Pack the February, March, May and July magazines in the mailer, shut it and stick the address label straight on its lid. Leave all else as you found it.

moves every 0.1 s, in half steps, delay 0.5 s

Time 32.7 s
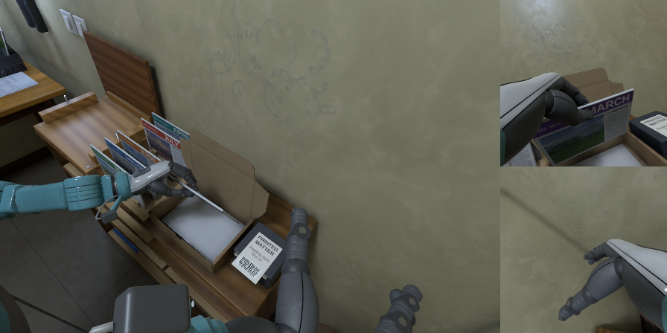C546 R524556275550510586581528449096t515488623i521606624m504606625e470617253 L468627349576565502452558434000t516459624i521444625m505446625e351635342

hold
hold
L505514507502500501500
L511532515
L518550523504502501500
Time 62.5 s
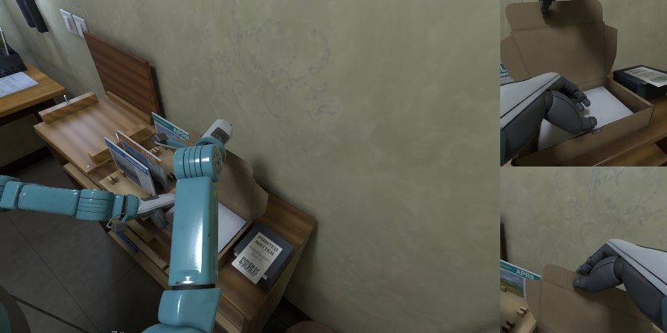C546 R479608374472579554558469575001t515537626i521552626m504553626e479600259 L462657342558578477441520422023t516473624i521434626m504435625e347633346

R494502492513502487500 L489460504
R491502489521502481500 L483440511498500499500
R489504485525500476500 L477426528496498499500e488472539
R487508484528500476500 L473420545494496501500
R487512484529502475500 L471420559492494501500
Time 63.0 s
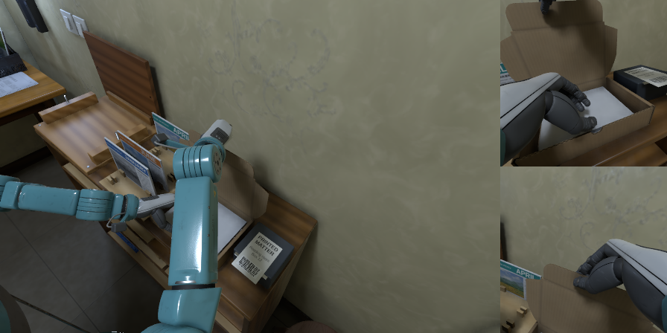C546 R478609374472579555557468575000t516539624i521552626m504551624e478600259 L462657342558578477441520422023t516473624i521434626m504435625e347633346

R486516483532502474500 L469422568490494499500
R487520484531500476500 L468428575490494499500
R487526484531500476500 L468438582489494501500
R489532488531500476500t500522491m500495497 L464450590487494500500e463452542
R491538489531500476500 L462462596488492498500e456454537
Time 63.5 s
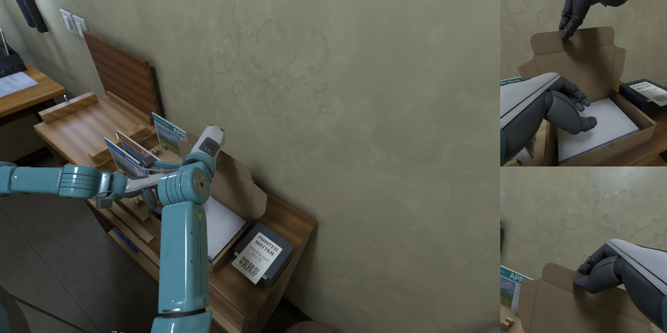C546 R477609371486571569551445567000t516540624i521553626m505551624e476610252 L456640348558578476442519420023t516473624i521434626m504435625e345628354

R494544495531502476500 L468472598490492499500
R498552499531502476500t499519492i498478491m500492496 L477478596490494499500
R502558504528502476500 L498488587490494499500
R504562508526502478500t499517493i498476490m500489495 L521498575490494499500
R507558511524502481500e465494541 L533504557493494499500
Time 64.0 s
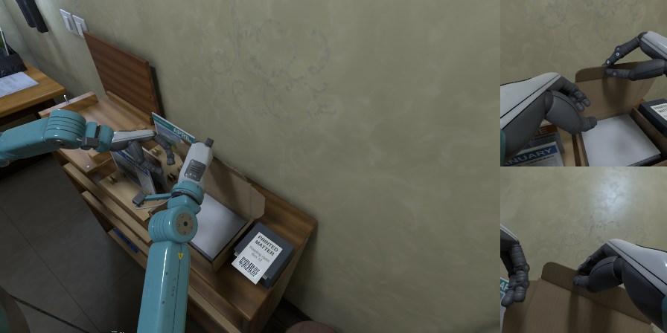C546 R473611366501547588534417544000t517541624i521555627m505552624e460630244 L446621371560574471448510415023t516473624i521434626m504435625e335614368

R510552513521500484500t501519491i498480491m500488494e497482541 L532506537496496499500
R508546512513502487500t502521490i499482492m500488494e510480535 L520506519497498500500
R508540509504502495500t504523490i499481492m500490496e510488519
R508534506497500500500e508494506 L503502503
Re504500501
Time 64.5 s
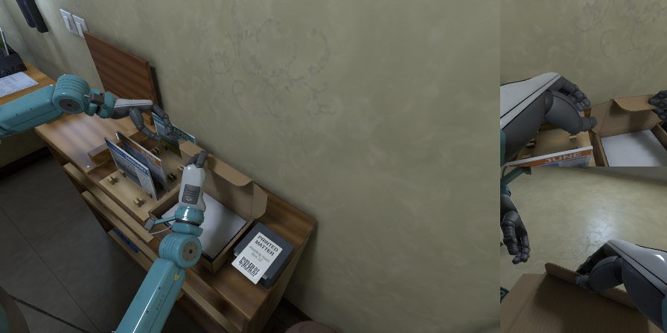C546 R472618366508521598515403519000t515541624i521553626m505555625e442637248 L444617392562571468452502412023t516473624i521434626m504435625e335608372

hold
R505526504
hold
hold
L503502503
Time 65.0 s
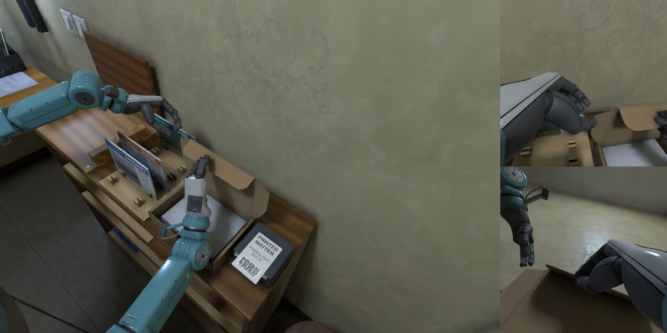C546 R473622367510503599503400503000t513541624i520554627m503559626e443633256 L448618397563571467454500411023t516473624i521434626m504435625e340608372

L503504505
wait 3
Rt503512495i500488496m501493497 L503502503
R503524500t500501500i500499500m500499500e506504487
R499520489t500499500i500501500m500501500e507512470
R495510475t500498500i499500500m499500500e506518455
